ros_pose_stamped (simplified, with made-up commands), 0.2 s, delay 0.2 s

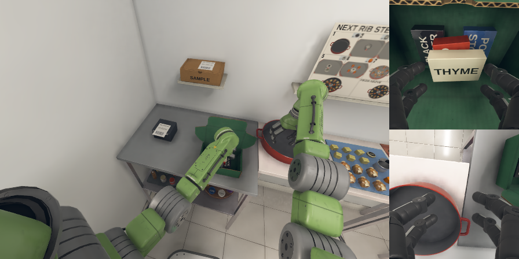R 638 -308 199, 0 0 -100, -3 100 0, 53, tips 18 -34 146, 18 35 147, -18 36 146, -18 -35 146. L 610 -45 65, 41 -2 -91, 5 100 0, 86, tips 18 51 146, 18 -51 147, -18 -51 146, -18 51 147. Base. Camera 114 13 744, 68 12 -72, 18 -98 0
right_pose: {position: {x: 0.6378, y: -0.3080, z: 0.1989}, orientation: {x: -0.013, y: 1.000, z: 0.002, w: 0.001}}
right_gripper: {position: 0.0531}
right_thumb: {thumb_x: 0.0185, thumb_y: -0.0344, thumb_z: 0.1463}
right_index: {index_x: 0.0184, index_y: 0.0347, index_z: 0.1466}
right_middle: {middle_x: -0.0184, middle_y: 0.0358, middle_z: 0.1461}
right_ring: {ring_x: -0.0184, ring_y: -0.0347, ring_z: 0.1463}
left_pose: {position: {x: 0.6102, y: -0.0445, z: 0.0649}, orientation: {x: 0.026, y: 0.978, z: -0.003, w: 0.208}}
left_gripper: {position: 0.0860}
left_thumb: {thumb_x: 0.0183, thumb_y: 0.0511, thumb_z: 0.1464}
left_index: {index_x: 0.0184, index_y: -0.0510, index_z: 0.1471}
left_middle: {middle_x: -0.0184, middle_y: -0.0506, middle_z: 0.1464}
left_ring: {ring_x: -0.0184, ring_y: 0.0506, ring_z: 0.1466}
base: {forward: 0.0000, left: 0.0000, turn_left: 0.000}

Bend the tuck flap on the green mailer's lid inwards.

right_gripper: {position: 0.0535}
right_thumb: {thumb_x: 0.0184, thumb_y: -0.0345, thumb_z: 0.1463}
right_index: {index_x: 0.0184, index_y: 0.0356, index_z: 0.1466}
right_middle: {middle_x: -0.0184, middle_y: 0.0355, middle_z: 0.1461}
right_ring: {ring_x: -0.0184, ring_y: -0.0344, ring_z: 0.1463}
left_pose: {position: {x: 0.6097, y: -0.0444, z: 0.0795}, orientation: {x: 0.026, y: 0.978, z: -0.003, w: 0.208}}
left_gripper: {position: 0.0864}
left_thumb: {thumb_x: 0.0183, thumb_y: 0.0518, thumb_z: 0.1468}
left_index: {index_x: 0.0184, index_y: -0.0514, index_z: 0.1470}
left_middle: {middle_x: -0.0184, middle_y: -0.0507, middle_z: 0.1465}
left_ring: {ring_x: -0.0184, ring_y: 0.0506, ring_z: 0.1470}
base: {forward: -0.0001, left: -0.0001, turn_left: 0.000}
